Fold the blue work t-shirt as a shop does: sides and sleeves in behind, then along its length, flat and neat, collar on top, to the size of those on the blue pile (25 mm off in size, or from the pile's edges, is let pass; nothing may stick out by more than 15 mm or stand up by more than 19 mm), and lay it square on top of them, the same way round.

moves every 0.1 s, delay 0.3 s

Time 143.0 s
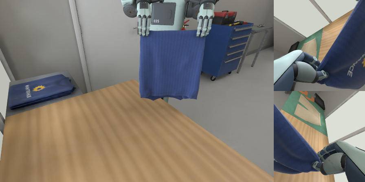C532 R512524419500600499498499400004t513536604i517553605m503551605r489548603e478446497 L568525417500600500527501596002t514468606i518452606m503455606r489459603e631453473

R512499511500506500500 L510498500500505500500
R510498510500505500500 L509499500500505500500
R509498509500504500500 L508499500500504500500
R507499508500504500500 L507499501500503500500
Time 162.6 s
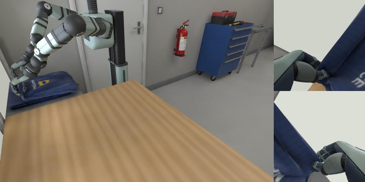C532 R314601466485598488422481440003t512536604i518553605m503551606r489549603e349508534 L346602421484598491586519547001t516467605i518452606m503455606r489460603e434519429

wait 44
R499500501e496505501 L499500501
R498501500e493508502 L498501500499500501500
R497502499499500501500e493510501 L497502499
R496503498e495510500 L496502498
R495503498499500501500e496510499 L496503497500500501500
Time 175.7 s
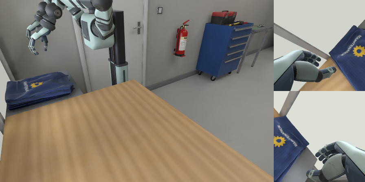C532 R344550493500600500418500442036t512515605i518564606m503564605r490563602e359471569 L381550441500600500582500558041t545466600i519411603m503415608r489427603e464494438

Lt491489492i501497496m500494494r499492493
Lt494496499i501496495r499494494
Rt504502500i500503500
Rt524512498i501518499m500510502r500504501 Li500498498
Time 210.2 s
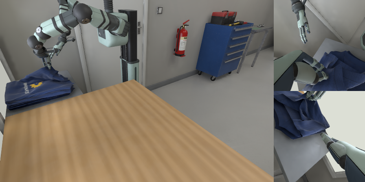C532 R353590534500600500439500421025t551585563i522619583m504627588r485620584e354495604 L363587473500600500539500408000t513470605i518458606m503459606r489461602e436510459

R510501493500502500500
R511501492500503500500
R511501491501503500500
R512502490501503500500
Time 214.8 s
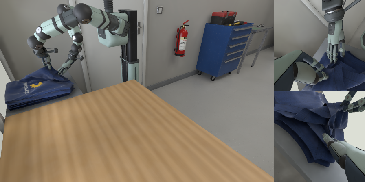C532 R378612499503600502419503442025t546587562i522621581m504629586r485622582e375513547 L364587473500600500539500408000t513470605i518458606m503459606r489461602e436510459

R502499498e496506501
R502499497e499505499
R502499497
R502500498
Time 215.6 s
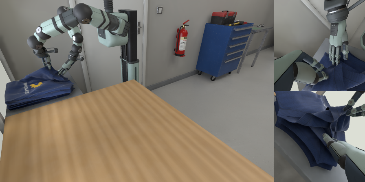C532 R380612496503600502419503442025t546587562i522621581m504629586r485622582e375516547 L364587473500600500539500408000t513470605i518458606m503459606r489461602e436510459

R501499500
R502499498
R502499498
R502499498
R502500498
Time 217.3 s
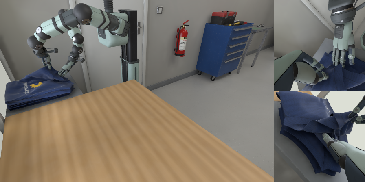C532 R382613491503600502419504442025t546587562i522621581m504629586r485622582e376520545 L364587473500600500539500408000t513470605i518458606m503459606r489461602e436510459

R500497502
R500494502
R500491503
R500491504
R500493505
R499495506
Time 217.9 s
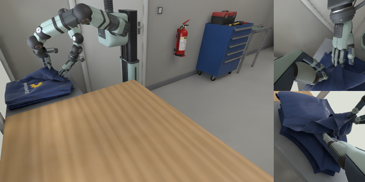C532 R382611491503600502419503442025t546587562i522621581m504629586r485622582e376519545 L364587473500600500539500408000t513470605i518458606m503459606r489461602e436510459

R498496507
R497498509
R496499512
R495500514
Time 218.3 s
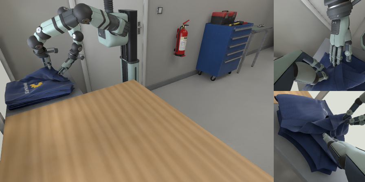C532 R382609493503600502419503442025t546587562i522621581m504629586r485622582e375516546 L364587473500600500539500408000t513470605i518458606m503459606r489461602e436510459

R494500514
R495499513
R496499510
R497500507
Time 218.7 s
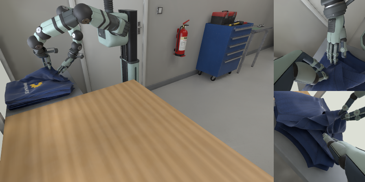C532 R380608497503600502419503442025t546587562i522621581m504629586r485622582e372515549 L364587473500600500539500408000t513470605i518458606m503459606r489461602e436510459

R498503506
R498506505
R499508503
R500508502
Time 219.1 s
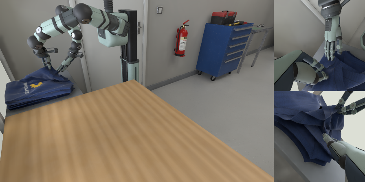C532 R378608501503600502419503442025t546587562i522621581m504629586r485622582e370514551 L364587473500600500539500408000t513470605i518458606m503459606r489461602e436510459

R501507502
R500506502
hold
hold
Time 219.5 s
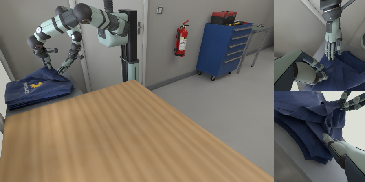C532 R377612502503600502419503442025t546587562i522621581m504629586r485622582e369516551 L364587473500600500539500408000t513470605i518458606m503459606r489461602e436510459

hold
hold
R501500500
R502500499
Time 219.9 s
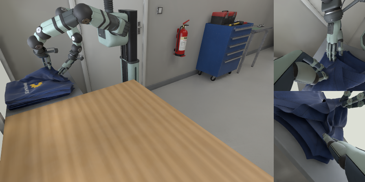C532 R377613502503600502419503442025t546587562i522621581m504629585r485622582e369517551 L364587473500600500539500408000t513470605i518458606m503459606r489461602e436510459

R502500498
R502500498m500499501
R502500498
R503500499
R503500499
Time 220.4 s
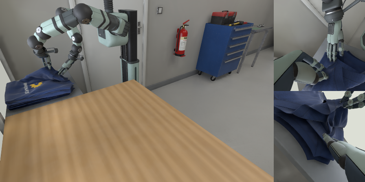C532 R377613501502600502419503442025t546587562i522621581m503629585r485622582e370518550 L364587473500600500539500408000t512470605i518458606m503459606r489461602e436510459

R502499498m501499502
R502499498m502498502
R502500498m502498502e498503501
R502500499e498506500
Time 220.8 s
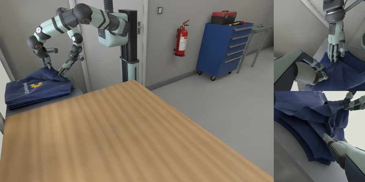C532 R378614500503600502418503442025t546587562i522621581m502629585r485622582e371518549 L364587473500600500539500408000t512470605i518458606m503459606r489461602e436510459

R502500499e499503500
R502500498m502498502
R502499498
Rm503498502
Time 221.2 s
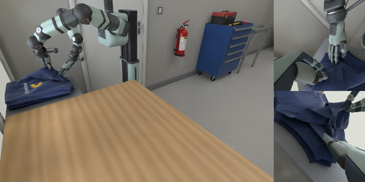C532 R379613499502600502418503442025t546587562i522621581m503629585r485622582e371519549 L364587473500600500539500408000t512470605i518458606m503459606r489461602e436510459

hold
hold
Rm502499502
hold
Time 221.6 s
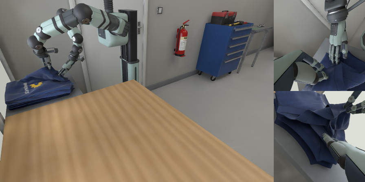C532 R379613498502600502418503442025t546587562i522621581m503628586r485622582e372519548 L364587473500600500539500408000t512470605i518458606m503459606r489461602e436510459

hold
R501500500m501499501
R502500498
R502500498
R502500498
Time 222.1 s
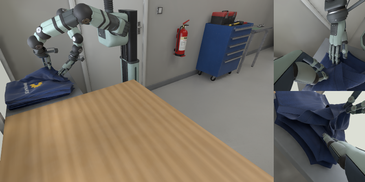C532 R380613498502600502418503442025t546587562i522621581m504629586r485622582e372519548 L364587473500600500539500408000t512470605i518458606m503459606r489461602e436510459

R503500498
R503500498
R502500498
R502500498
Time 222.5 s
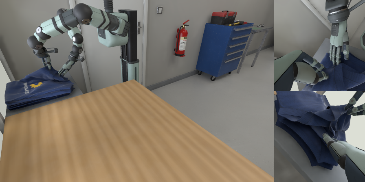C532 R380613496502600502418503442025t546587562i522621581m504629586r485622582e372519547 L364587473500600500539500408000t512470605i518458606m503459606r489461602e436510459

R502500498
R503500499
R503500499
R502500498
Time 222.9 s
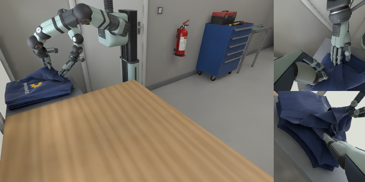C532 R381613495502600502418503442025t546587562i522621581m504629585r485622582e373520546 L364587473500600500539500408000t512470605i518458606m503459606r489461602e436510459

R502500498m501498502
R502500498
R502500498
R503500498
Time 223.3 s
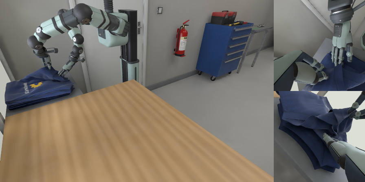C532 R382613494502600502418503442025t546587562i522621581m504629585r485622582e374520546 L364587473500600500539500408000t512470605i518458606m503459606r489461602e436510459

hold
hold
Rm502498502
hold
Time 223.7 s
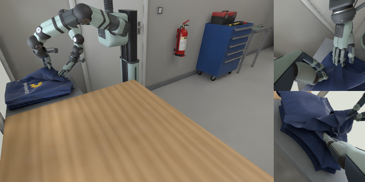C532 R382614492502600502418503442025t546587562i522621581m503629585r485622582e375520545 L364587473500600500539500408000t512470605i518458606m503459606r489461602e436510459

hold
R501495502
R502491503
R503488504
R504487506m499501500
R506486510m499501499
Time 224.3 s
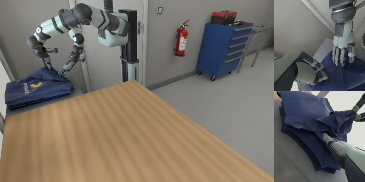C532 R383612492503600502419503442024t546587562i522621581m504628586r485622582e376520545 L364587473500600500539500408000t512470605i518458606m503459606r489461602e436510459

R505486513m499501499
R502488515500499500500m499501498
R498489515m500502497
R493490515500498500500m500502497
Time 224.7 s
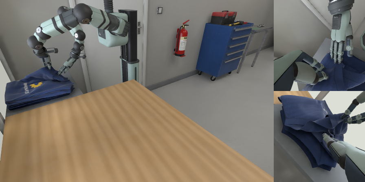C532 R385607495503600502419503442025t546587562i522621581m504628587r485622582e375516546 L364587473500600500539500408000t512470605i518458606m503459606r489461602e436510459

R490491517500497500500
R488492519500496500500
R487493521500496500500e480495522
R485493523500496500500e479496525
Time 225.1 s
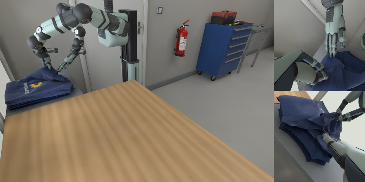C532 R383603501503600502420503440024t546587562i522621581m504627588r485622582e372511550 L364587473500600500539500408000t512470605i518458606m503459606r489461602e436510459

R484494524500496500500e480495527
R485494523500496500500e482495528
R486494522500496500500e482496530
R486493522500496500500
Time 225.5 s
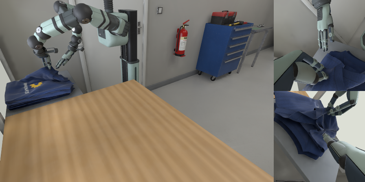C532 R377600510502600502424503435024t546587562i522621581m504627589r485622582e365508560 L364587473500600500539500408000t512470605i518458606m503459606r489461602e436509459

R486493521500496500500
R485494520499496501500
R485494520499496501500
R486495519500496500500
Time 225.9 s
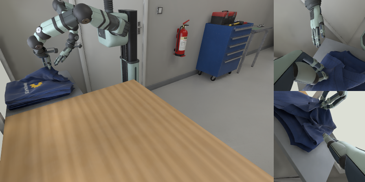C532 R370597520502600502428503431024t546587562i522621581m504627589r485622582e357505572 L364587473500600500539500408000t512470605i518458606m503459606r489461602e436510459

R487495518500497500500
R487495517499497500500
R488495516499496501500
R489496516500497501500e493508533
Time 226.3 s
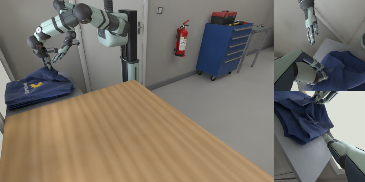C532 R363595528501600501432502426024t546587562i522621581m504627589r485622582e352504587 L363587473500600500539500408000t512470605i518458606m503459606r489461602e436510459

R489496514500497500500
R490497512500497500500
R491497511499498500500
R493497510499498500500
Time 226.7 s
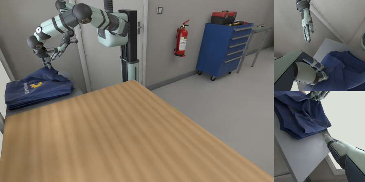C532 R358593535500600501436501423024t546587562i522621581m504627589r485622582e349506601 L364586473500600500539500408000t512470605i518458606m503459606r489461602e436510459

R495498508
R497499504500499501500
R500499501
hold
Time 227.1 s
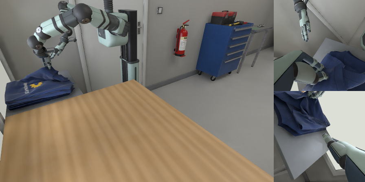C532 R354592539500600500439500421024t546587562i522621581m504627589r485622582e348509613 L363587473500600500539500408000t512470605i518458606m503459606r489461602e436510459

hold
R501499501
hold
L501499503
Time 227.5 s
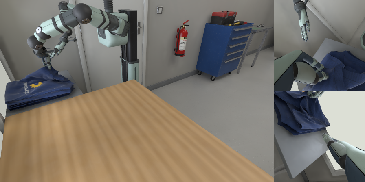C532 R353592539500600500439500420024t546587562i522621581m504627589r485622582e348509615 L363587473500600500539500408000t512470605i518458606m503459606r489461602e436510459

L501500506
L501500509
L501500510
L501500510
L501501511
